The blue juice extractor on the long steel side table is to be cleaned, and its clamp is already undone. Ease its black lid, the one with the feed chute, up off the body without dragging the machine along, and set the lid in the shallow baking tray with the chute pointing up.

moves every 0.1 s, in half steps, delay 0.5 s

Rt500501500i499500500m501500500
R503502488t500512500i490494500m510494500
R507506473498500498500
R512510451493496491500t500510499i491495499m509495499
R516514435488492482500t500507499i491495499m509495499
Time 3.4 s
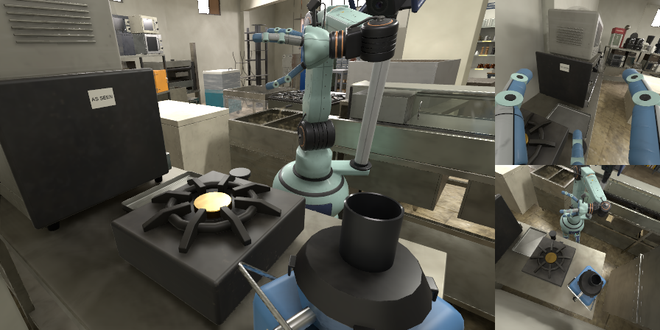C522 R513499440405507530530539587142t500418647i571541647m429541647e562482506

R517514428483490476500t500506500i490495500m510495500
R517514424481490474500t500505500i496497500m504497500
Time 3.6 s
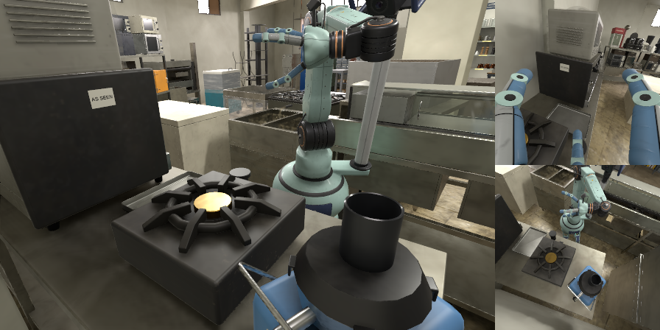C522 R513499439405507530530539587140t500422647i567539647m433539647e563482505

R518512422479488471500t500506500i495497500m505497500
R520512420478488469500i500499500m500499500
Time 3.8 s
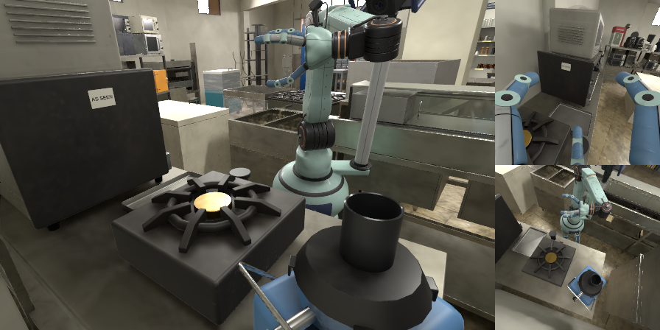C522 R514500434405510529531540586123t500430647i560535647m440535647e563483501

R520512422477488471500t500502501i490494500m510494500
R518512422477486471500t500502500i498499500m502499500
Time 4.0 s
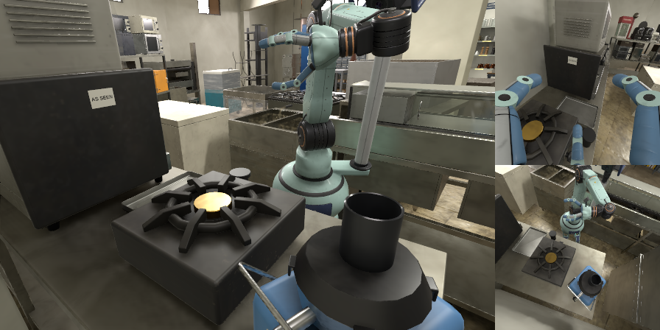C522 R516502426405520525532542585111t500435646i554532646m446532646e564484496

R518512422477486471500t500502500i496498500m504498500
R518512422478488469500t500502500i503502500m497502500
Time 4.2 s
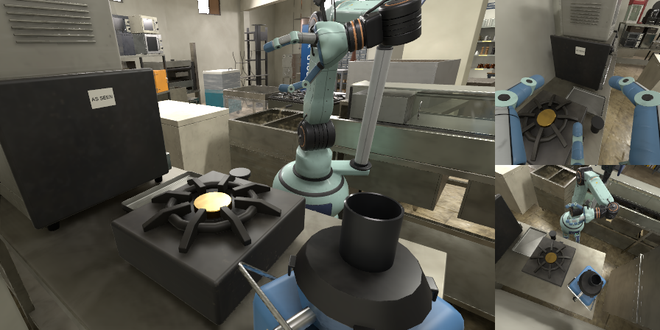C522 R519504415408535518534546582104t500439646i551530647m449530647e565485491

R516512419480488469500t500501500
R516512421479486471500
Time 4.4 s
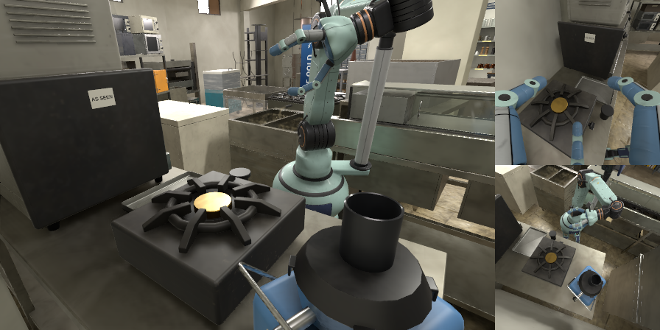C522 R521506408411544513535548580100t500440647i550528647m450528647e565486486

R515514423477486471500
R517514424478488469500
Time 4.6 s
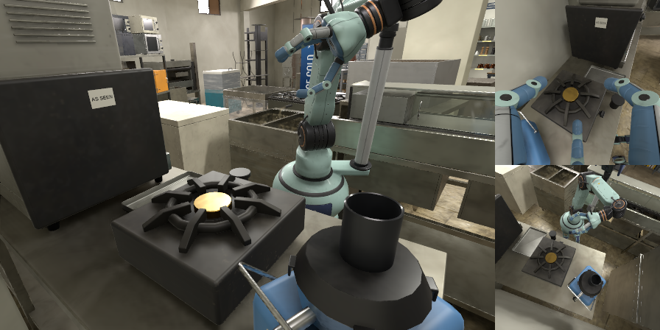C522 R523507400416554504537551578096t500442647i547527647m453527647e566488482

R515514423478488469500
R515516423478488469500
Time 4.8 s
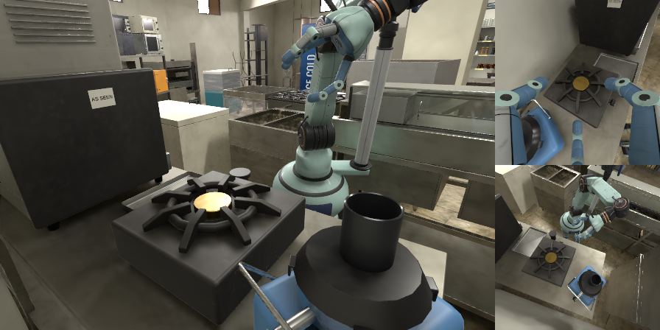C522 R525509388425566495540552575098t500442647i549528647m451528647e566490476

R515516429477488471500
R515516429475488471500
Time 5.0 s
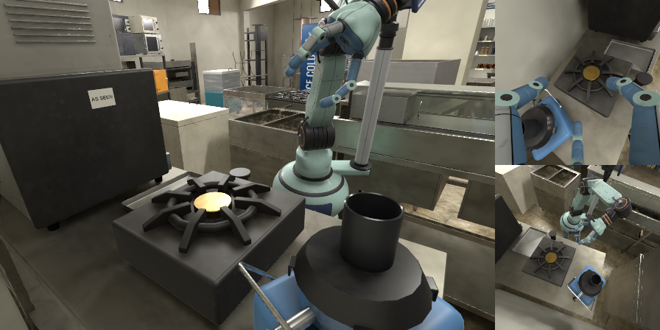C522 R527511382431571488542554573098t500443647i550528647m450528647e566492472

R512518431476488469500
R512520431478488469500
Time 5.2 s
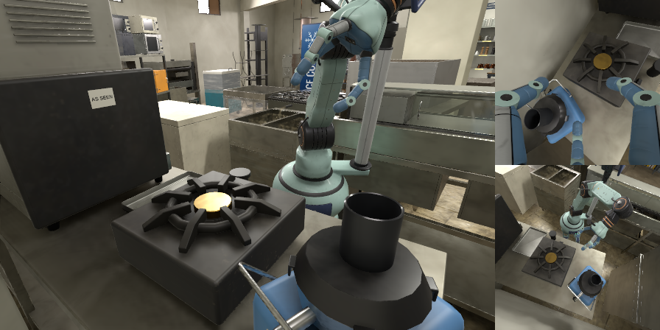C522 R530513371443579477546554570099t500443647i550529647m450529647e565494467

R512520435478488469500
R512522437478488469500
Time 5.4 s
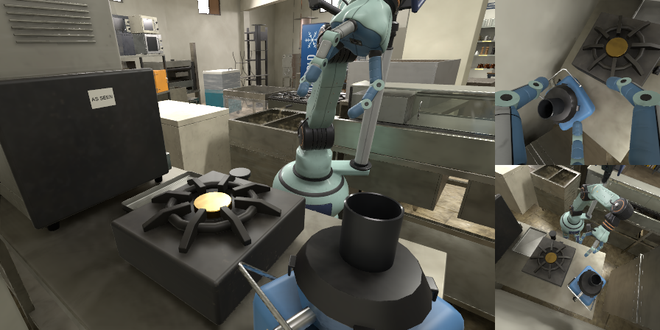C522 R531514365450581471548554569099t500443647i550529647m450529647e564497463

R510526437479488473500
R512530435481490477500
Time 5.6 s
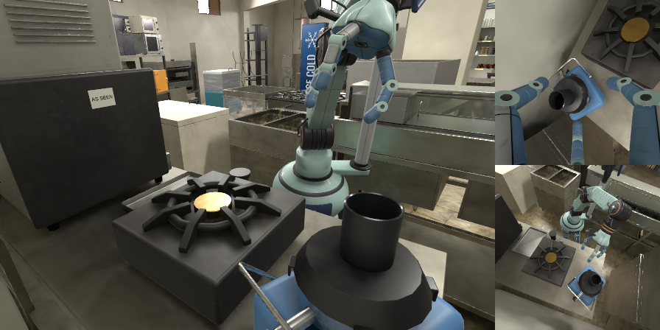C522 R533516357461584462552555566099t500443647i550529647m450529647e562499461

R511530441486494482500
R509524457
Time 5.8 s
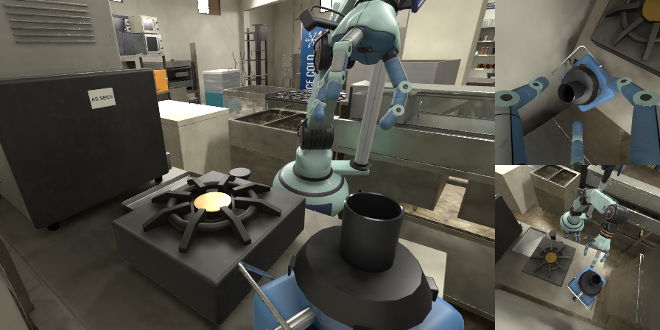C522 R535519348475584452556553563099t500443647i550529647m450529647e560501458

R505516474
R503506490
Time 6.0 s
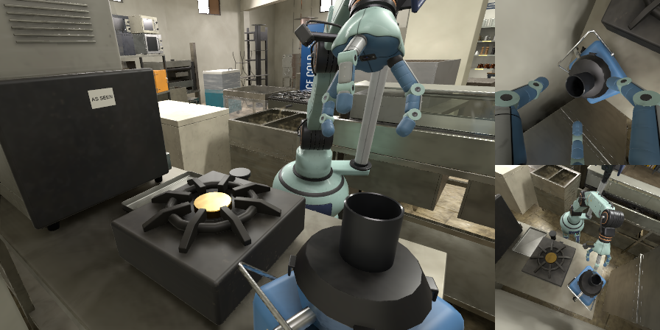C522 R537522340485582445558552562099t500443647i550529647m450529647e558503455

R500502498
hold
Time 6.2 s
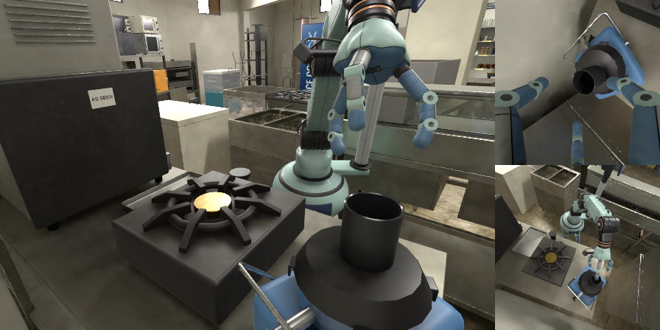C522 R538525334491581442560551561099t500443647i550529647m450529647e557506452

hold
R498508498
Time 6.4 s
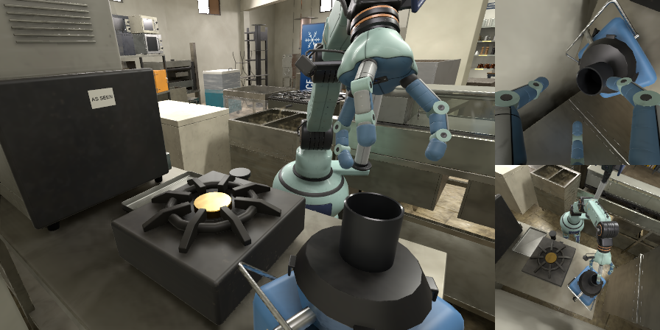C522 R539526332491580441560551561099t500443647i550529647m450529647e556509449

R497522496
R495540491
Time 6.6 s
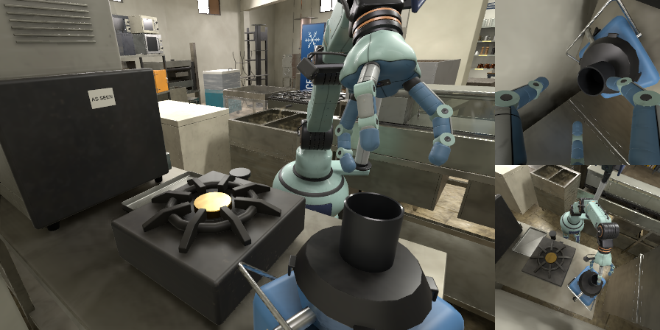C522 R539527332491580441560552561099t500443647i550529647m450529647e556509449

R495556487
R496560485
R495556489
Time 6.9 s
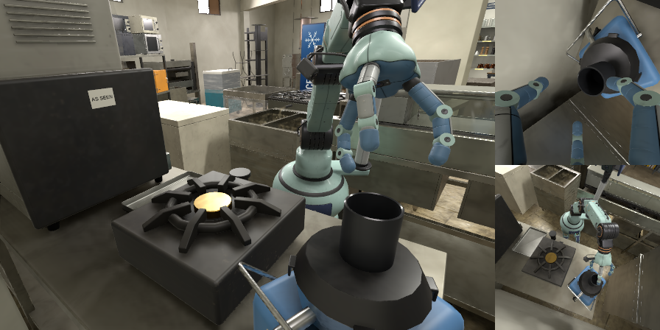C522 R539527332491580441560552561099t500443647i550529647m450529647e556509449

R497550494
R498544496
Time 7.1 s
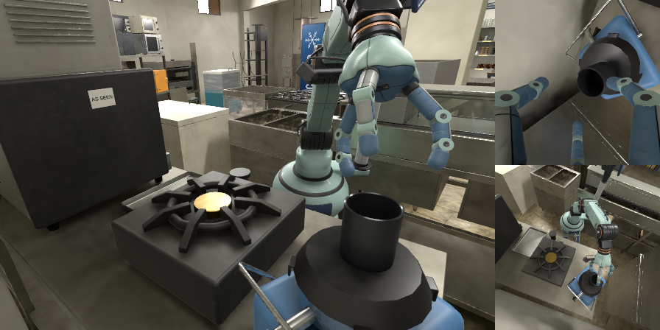C522 R539530331491580441560552561099t500443647i550529647m450529647e556508449

R498536496
R498530498
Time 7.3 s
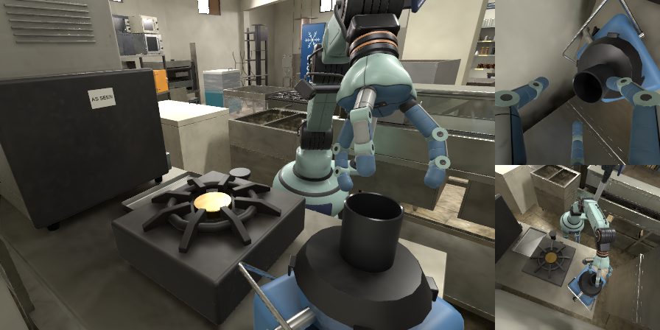C522 R538537330491580441560551561099t500443647i550529647m450529647e556508450

R500520500
hold
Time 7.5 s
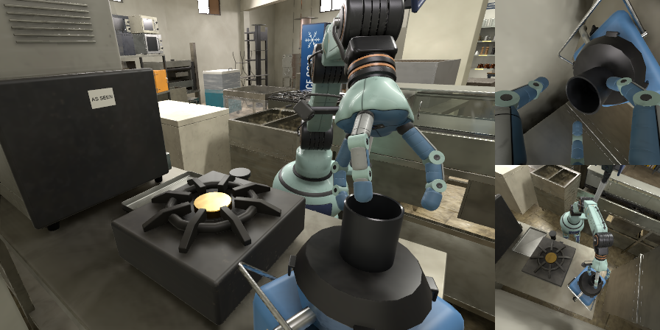C522 R538543329491580441560551561099t500443647i550529647m450529647e556508450

hold
hold
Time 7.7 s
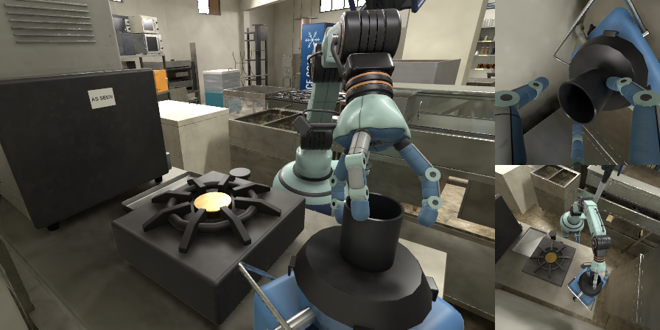C522 R538547328491580441560552561099t500443647i550529647m450529647e556507450

Rt500508500i494497500m506497500
Rt500513500i489494500m510494500
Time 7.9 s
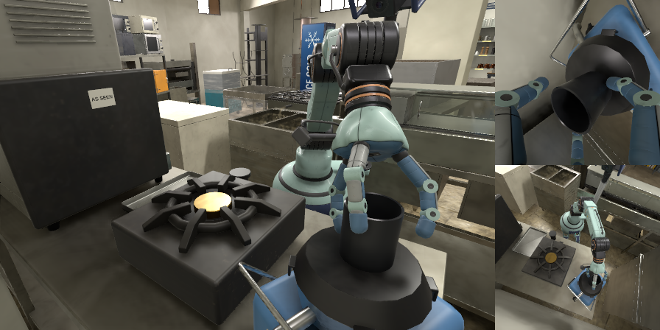C522 R537550328491580441560552561099t500443647i550529647m450529647e556507450

Rm510494500
Rt500510500i502501500m510494500
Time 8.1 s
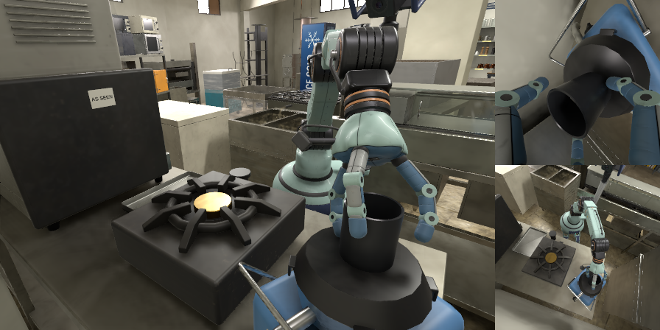C522 R537550328491580441560552561099t500443647i550528647m450529647e556507450

Rt500499500m510494500
Rm511494500
Rt500505499i492495499m505497499
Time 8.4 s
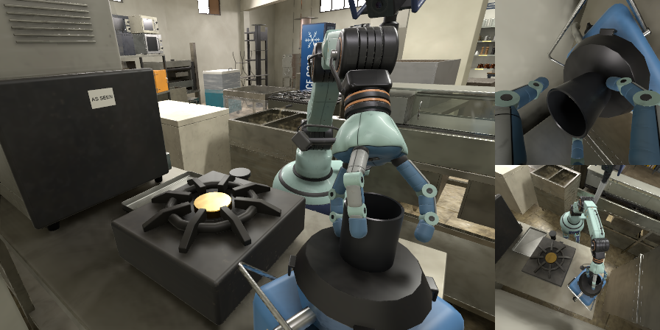C522 R537551328491580441560552561092t500447647i548527647m453527647e556507450

Rt500517497i478488497m514492495
Rt500525494i468482492m524487490
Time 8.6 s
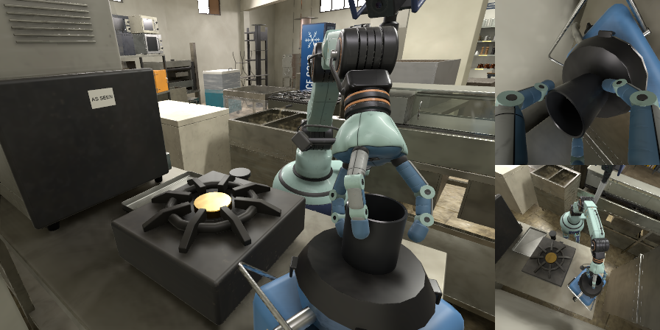C522 R537551328491580441560552561078t500454647i542524647m460523647e556507450

Rt500524493i467481491m527484488
R500500500500500500500t500521494
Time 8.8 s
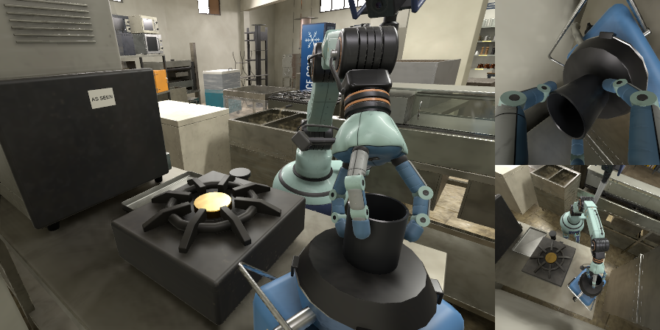C522 R538550328491580441560552561077t500455647i546527647m464520647e556507450

R500496498504500500500i469486492m528482487
R500488496506500503500i469487491m527483488
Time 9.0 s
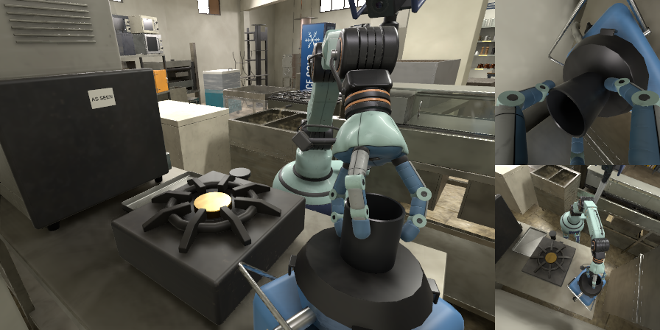C522 R537551328491580441560552561074t500455647i545526646m467519647e556507450

R501482494510500503500t500516497i469490492m526483489
R502476496512500503500
